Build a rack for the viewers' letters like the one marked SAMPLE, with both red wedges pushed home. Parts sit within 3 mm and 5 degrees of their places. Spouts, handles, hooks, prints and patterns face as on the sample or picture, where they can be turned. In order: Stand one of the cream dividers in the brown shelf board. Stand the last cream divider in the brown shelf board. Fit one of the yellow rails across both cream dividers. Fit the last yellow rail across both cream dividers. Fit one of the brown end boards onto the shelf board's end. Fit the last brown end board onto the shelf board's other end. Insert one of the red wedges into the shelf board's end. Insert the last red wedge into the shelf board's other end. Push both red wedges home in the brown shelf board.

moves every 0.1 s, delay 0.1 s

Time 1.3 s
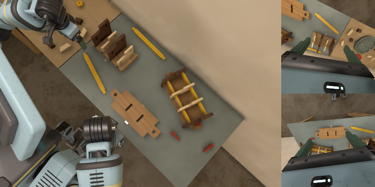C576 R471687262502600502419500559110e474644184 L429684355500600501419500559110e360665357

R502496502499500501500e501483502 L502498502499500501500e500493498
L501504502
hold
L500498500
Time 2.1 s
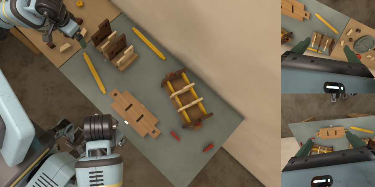C576 R471685262501600501419500559110e474637184 L430683355499600500419500559110e361661357

B523483472
B533475460
B541469452
B544467447
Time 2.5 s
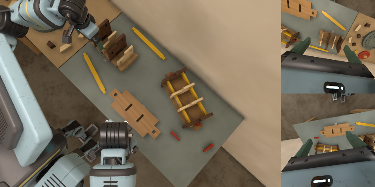C576 R488685255501600501426500567110e482637177 L457683352499600500426500567110e389661361

B545466445
B542468448
B536472456
B528479466
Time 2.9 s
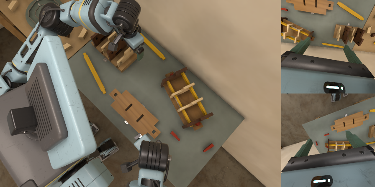C576 R509685244501600501436500577110e491637168 L492683344499600500436499577110e421661362

B519486477
hold
hold
hold
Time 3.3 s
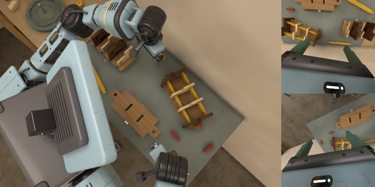C576 R517685238501600501441500580110e495637163 L505683339499600500440499580110e439661361

hold
hold
hold
hold
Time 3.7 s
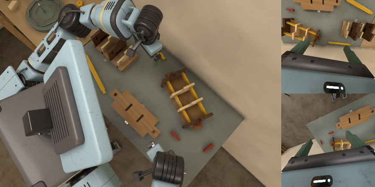C576 R516685238501600501440500580110e495637163 L504683339499600500440499580110e439661361

hold
hold
R501500499
R504501496501501499500
